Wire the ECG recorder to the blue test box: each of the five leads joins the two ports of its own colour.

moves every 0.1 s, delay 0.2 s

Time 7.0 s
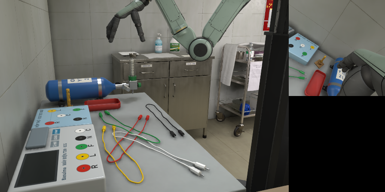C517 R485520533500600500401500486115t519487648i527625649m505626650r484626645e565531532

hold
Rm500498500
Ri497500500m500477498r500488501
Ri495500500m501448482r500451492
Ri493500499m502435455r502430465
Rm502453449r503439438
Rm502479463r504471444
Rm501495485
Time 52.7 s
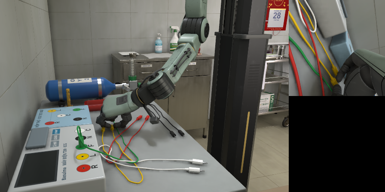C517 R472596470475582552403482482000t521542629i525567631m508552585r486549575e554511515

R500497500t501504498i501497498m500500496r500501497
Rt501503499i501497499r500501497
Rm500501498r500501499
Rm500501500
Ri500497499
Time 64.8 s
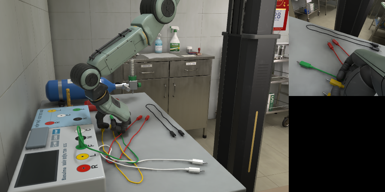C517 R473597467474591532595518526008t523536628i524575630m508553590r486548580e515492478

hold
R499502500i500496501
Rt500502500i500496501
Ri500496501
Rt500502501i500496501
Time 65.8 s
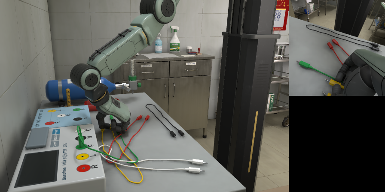C517 R473598467474591532595518526000t522542629i525569630m508553588r486548578e514492478

R500493501m500500496
R500487501t501508496i501492496m500500496r500500497
R501484501t500507497i500493497m500500496r500501497
R501489500t501508496i501492496m500500496r500501497
Rt501509496m500500496r500501497
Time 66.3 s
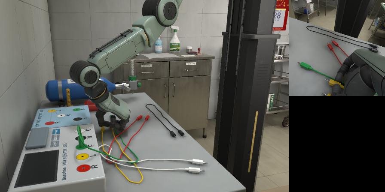C517 R473594467474591532595518526000t523542629i525568631m508552582r487548573e519496482

R499499500t501508496m500500497r500501497
Rt500505497i501495497m500501497
R500499500r500501498
R500493500t501508496i501493496m500501499r500501499
R500486499500501500500i501492496m500501500r500501499
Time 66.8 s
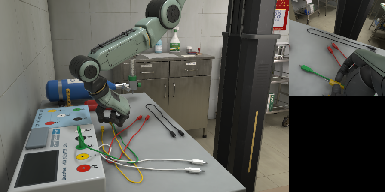C517 R473592467474591532595518526000t523542629i525568631m508553576r486550569e520496482

R500481498497503502500
R500480497494505504500t501510495i502491495
R500480497492507505500t501512495i502489494
R499480497490508507500t501513494i502488493
R499481496488509508500t501515493i502486492
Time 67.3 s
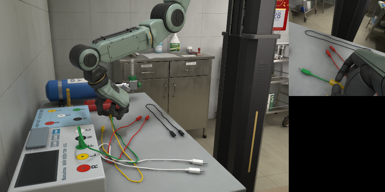C517 R473583465472592527595523519000t523542629i525568631m508554576r486551567e527501489

R500482495487510508500t501516491i503485491
R499483495487511508500t502517491i504484490
R499484495487511508500
R499485494487511509500
R498486494488510509500
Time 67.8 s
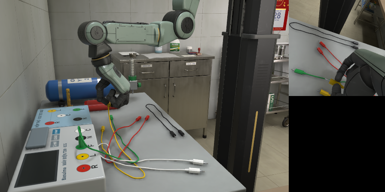C517 R472572462462592512592539494000t522543629i524568631m508554576r486551567e538507499

R498487493488510508500
R498488493487510508500
R498489493487510509500
R498490493487510509500
R498490493487510509500t502515492i503485491m500500499r500501500
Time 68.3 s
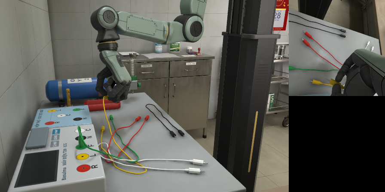C517 R470564458448586500581548466000t522543629i524568631m508554576r486551567e548510507

R498490492487510509500t502513493i503487492
R498491491487510509500t502514492i503486491
R497492490487510509500t502515491i500484490
R497493490487510509500t502516491
R497493490486510508500
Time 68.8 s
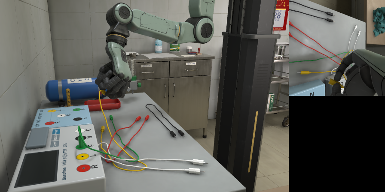C517 R468559453434575492562549439000t522543629i530568631m508554575r486552567e560511513

R496494489486510509500
R495494488487510509500
R496495488487510509500
R496496487487510509500
R495496486488510509500
